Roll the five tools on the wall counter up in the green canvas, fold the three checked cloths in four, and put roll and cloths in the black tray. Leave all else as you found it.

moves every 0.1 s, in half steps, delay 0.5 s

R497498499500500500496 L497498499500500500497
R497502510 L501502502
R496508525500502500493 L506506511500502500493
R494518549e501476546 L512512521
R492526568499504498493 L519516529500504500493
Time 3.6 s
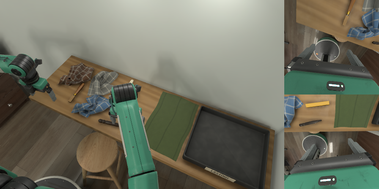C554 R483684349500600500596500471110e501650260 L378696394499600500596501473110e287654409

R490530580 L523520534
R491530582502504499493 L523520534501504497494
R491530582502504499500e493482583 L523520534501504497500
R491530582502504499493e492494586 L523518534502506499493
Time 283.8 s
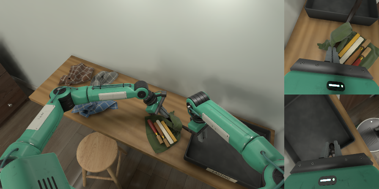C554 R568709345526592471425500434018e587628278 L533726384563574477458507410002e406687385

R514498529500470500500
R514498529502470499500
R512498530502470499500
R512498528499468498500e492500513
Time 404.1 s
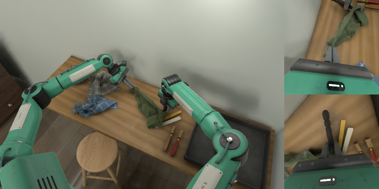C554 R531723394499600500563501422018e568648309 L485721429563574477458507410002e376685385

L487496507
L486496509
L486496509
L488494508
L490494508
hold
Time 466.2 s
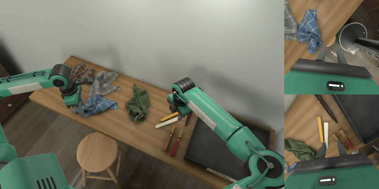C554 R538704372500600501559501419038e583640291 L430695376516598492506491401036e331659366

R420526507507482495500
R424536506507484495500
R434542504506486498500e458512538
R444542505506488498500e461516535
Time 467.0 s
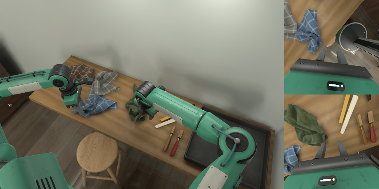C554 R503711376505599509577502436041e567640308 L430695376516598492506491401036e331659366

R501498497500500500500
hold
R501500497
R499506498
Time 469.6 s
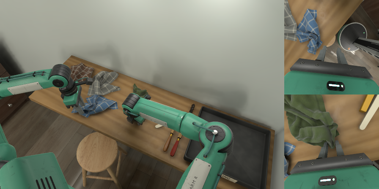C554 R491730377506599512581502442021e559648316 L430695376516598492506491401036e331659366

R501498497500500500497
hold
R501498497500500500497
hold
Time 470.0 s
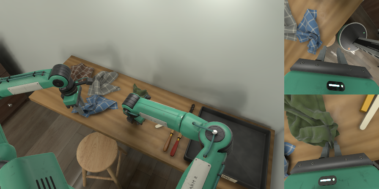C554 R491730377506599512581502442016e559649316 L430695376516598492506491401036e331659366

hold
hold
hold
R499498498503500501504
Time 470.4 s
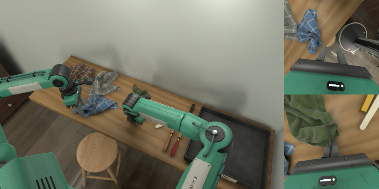C554 R491730377506599512581502442006e559649316 L430695376516598492506491401036e331659366

hold
R501498496500500500500
hold
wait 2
R502488495 L506500498500496500500
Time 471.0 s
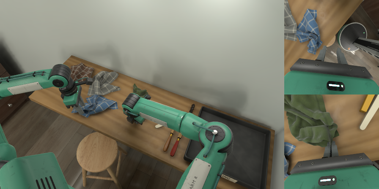C554 R491730378506599513581503442003e559649316 L430695376516598492506491401036e331659366

R503474490 L512502498502490499500
R508458487 L518504496502484499500
R510450481 L521506495502480499500
R512448479501498502500 L525508498501478497500e517498511
R511450477499496504500 L527510499501478497500e515496512
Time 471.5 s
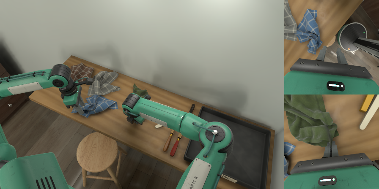C554 R491730377506599512581502442003e559648316 L430695376516598492507491401036e331659366

R515452476498494507500 L529510498503478497500
R517452475497492510500 L531512498503478497500
R518456473498490511500 L531512498503478497500
R519456470498488513500 L534512499502478495500
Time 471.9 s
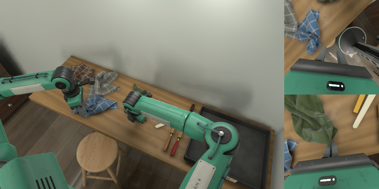C554 R493720374506599513582503442003e562643312 L434697376518598496521492403036e333659368

R522458467496488514500 L535514498502478495500
R524460466496488512500e535496462 L535514498502478495500
R524464466498490511500e532496463 L534514499503480497500
R522468471499490509500 L527512499501482497500
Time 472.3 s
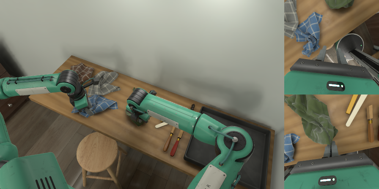C554 R496712370500599511584506446003e567640308 L439700376520598500534493406036e336659370

R517478477498492507500 L523508498501486497500
R513486483498496505500 L516506498501490497500
L508502499
R501496496
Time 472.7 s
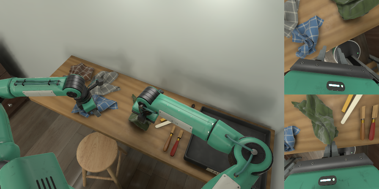C554 R500703364490599509587513453003e576639299 L447703376523597505549493413036e341660374

hold
hold
hold
hold
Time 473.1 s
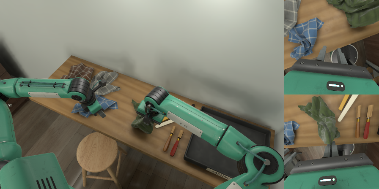C554 R504699359485599507589517457003e581639293 L451705377523597508557493418036e346661376

R494502489504500499500
R487506481506500498500
R479510471507500495500
R475516464508500493500
R470520462508502493500
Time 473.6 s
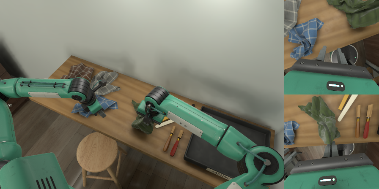C554 R504699359485599507589517457003e581639293 L451705377524597508557493418036e346661376

R470520462508502493500
R474522462510502492500e488488508
R477524464510502492500e485490512
R477526466510500492500e486492514
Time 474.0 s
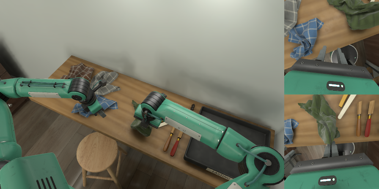C554 R501701355488599511589516457003e581639293 L451705377524597508557493418036e346661376

R478528467510500492500
R479530469512502492500
R481534469511502490500
R481532471509500490500
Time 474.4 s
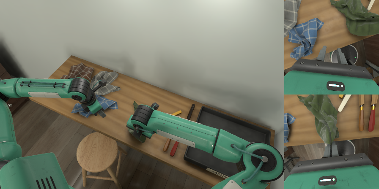C554 R495706348494598518589514457003e580637294 L451705377524597508557493418036e346661376

R485528476508500493500
R490522482506502494500
R493516486505502496500
hold
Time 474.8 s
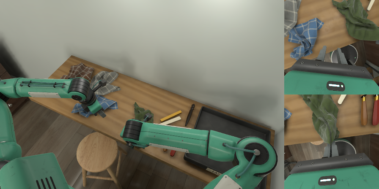C554 R490714341501596527590511457003e575635299 L451705377524597508557493418036e346661376

R501500496
hold
hold
L508498499501506502500
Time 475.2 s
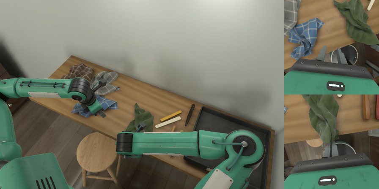C554 R487719337506595531590509456003e570636304 L451705377524597508557493418036e346661376

L516496503501514502500
L528494507499524503500
L536494506499530503500e540492518
L544494504501532504500
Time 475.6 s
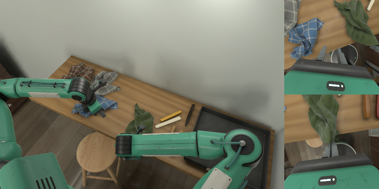C554 R487719337506595531590509456003e571637304 L451705377524597508557493418036e346661376

L545494501501532504500
L546494499499532504500
L548496498499534503500
L549498495501534502500
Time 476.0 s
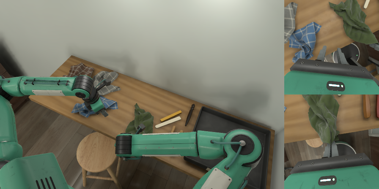C554 R487719337506595531590509456003e571637304 L455705378523597505546493411036e349661378

L550498493501532504497
L551498488501532504497
L553498488501532502500
L554500485499534503500
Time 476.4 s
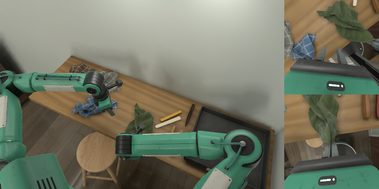C554 R487719337506595531590509456003e571637303 L466704379520598498521494402036e362659383

L555502483498532501500e563502510
L560512479500532500500e568506508
L564524476499532498500e570510505
L567536472497532499500
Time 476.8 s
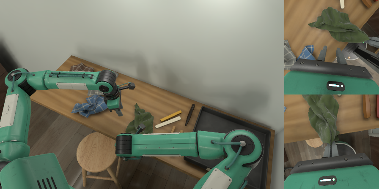C554 R487719337506595531590509456003e571637303 L475704378518598494500494400033e371659386

L569540472497532499500
L567540472499530498500
L558540473499526498500
L545530478500520500500
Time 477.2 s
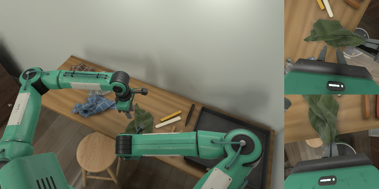C554 R487719337506595531590509456003e570636304 L487706374515598490476493403033e385660388

L530520483500514500500
L516510490
hold
hold
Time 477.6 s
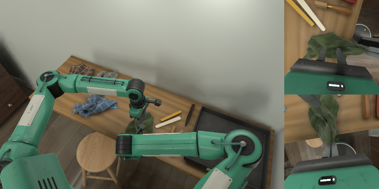C554 R487719337506595531590509456003e571637303 L502715369513598484455492411033e400665388

hold
hold
L501508497502498499500
L503522497506496498497
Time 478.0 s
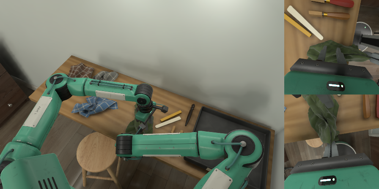C554 R488719337506595531590509456003e571637303 L507719366511598483447491415033e409668387

L504534494508494499500
L506538494511494500500
L507536495510494499500e508506497
L503530497510494499500
L500524500
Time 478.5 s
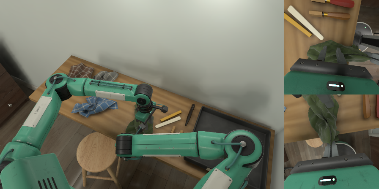C554 R487719337506595531590509456003e571637303 L507719366511598484448492415033e409668387

L497522499
L500514500
L499510498
hold
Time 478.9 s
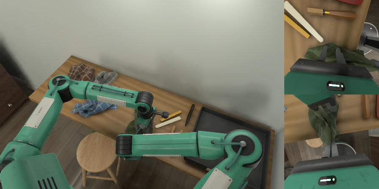C554 R488719337506595531590509456003e570636304 L509728365513599492452499412030e410670387

L499504498
hold
hold
L499504498500500500494
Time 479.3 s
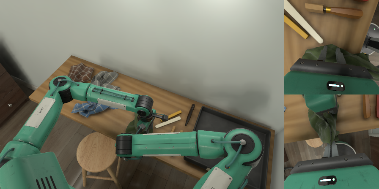C554 R487719337506595531590509456003e570636304 L509732366513599493453500412030e410672386

hold
hold
hold
L499504496498500501495
hold
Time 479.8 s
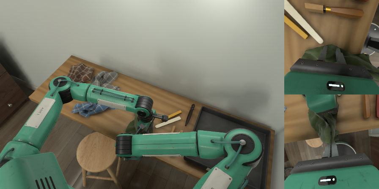C554 R487719337506595531590509456003e570636304 L509732365513599494453501412030e410672386

hold
hold
L499504496500500500495
hold
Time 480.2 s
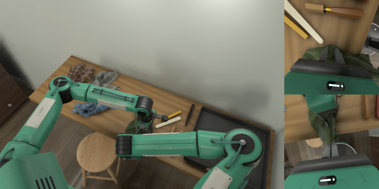C554 R487719337506595531590509456003e570636304 L509732366513599494453501412019e410672386

hold
hold
L497504497498500501495
hold
hold
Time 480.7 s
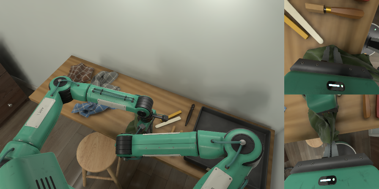C554 R487719337506595531590509456003e570636304 L509732366513599494453501412015e410672386

hold
L499504496501500502497
hold
L499504496498500501500
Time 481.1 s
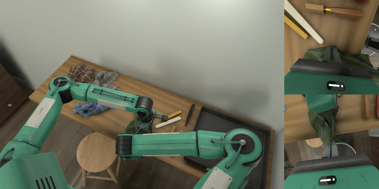C554 R487719337506595531590509456003e570636304 L509732366513599494453501412010e410672386

hold
L497504499498500501497
hold
L497504499500500500500
hold
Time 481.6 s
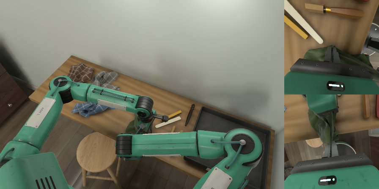C554 R487719337506595531590509456003e570636304 L509732365513599495453501412005e411672386

hold
L499504496500500500504
hold
hold
hold
